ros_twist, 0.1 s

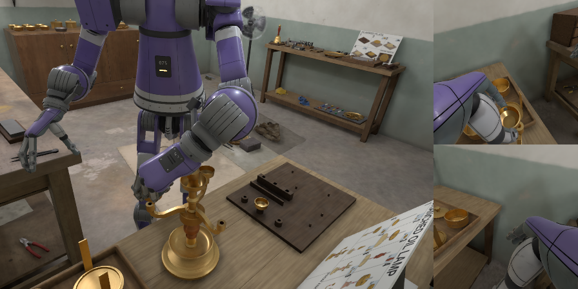R 358 -242 926, 26 33 -91, 79 -62 0, 96, tips 15 -12 123, 21 106 124, 4 106 125, -13 107 122. L 538 67 985, -31 -23 -92, -65 76 3, 22, tips 15 -21 124, 15 -72 126, 6 -44 63, -11 -43 56. Base. Camera 1003 184 1365, -87 1 -49, -2 100 7

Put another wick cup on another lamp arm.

right_twist: {linear: {x: 0.000, y: 0.000, z: 0.000}, angular: {x: 0.00, y: 0.00, z: 0.00}}
right_gripper: {position: 0.096}
right_thumb: {thumb_x: 0.000, thumb_y: 0.000, thumb_z: 0.000}
right_index: {index_x: 0.000, index_y: 0.000, index_z: 0.000}
right_middle: {middle_x: 0.000, middle_y: 0.000, middle_z: 0.000}
right_ring: {ring_x: 0.000, ring_y: 0.000, ring_z: 0.000}
left_twist: {linear: {x: -0.048, y: -0.032, z: -0.027}, angular: {x: 0.10, y: 0.01, z: 0.01}}
left_gripper: {position: 0.007}
left_thumb: {thumb_x: 0.000, thumb_y: 0.000, thumb_z: 0.000}
left_index: {index_x: 0.000, index_y: 0.000, index_z: 0.000}
left_middle: {middle_x: 0.000, middle_y: 0.000, middle_z: 0.000}
left_ring: {ring_x: 0.000, ring_y: 0.000, ring_z: 0.000}
cmd_vel: {linear: {x: 0.000, y: 0.000}, angular: {z: 0.00}}
